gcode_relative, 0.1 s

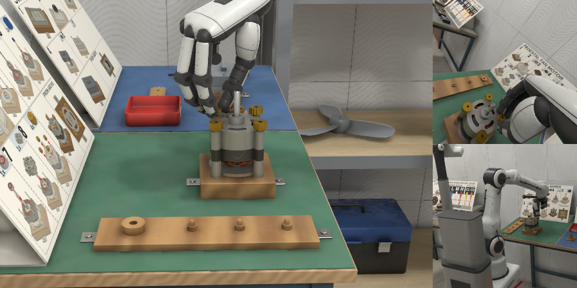R 640 -47 126, 11 6 -99, 90 43 12, 11, tips 17 48 176, 34 80 177, 9 81 178, -14 61 79, -31 59 72. Camera 729 882 450, -9 -92 -39, -100 10 0

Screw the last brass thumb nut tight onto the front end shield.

G91 G1 X-0.2 Y-0.5 Z12.6 A-1.0 B1.2 C-0.2 S12.9
M100 (thumb) -0.6 -1.6 0.3
M100 (index) 0.4 1.6 0.4
M100 (middle) 0.1 1.7 0.3
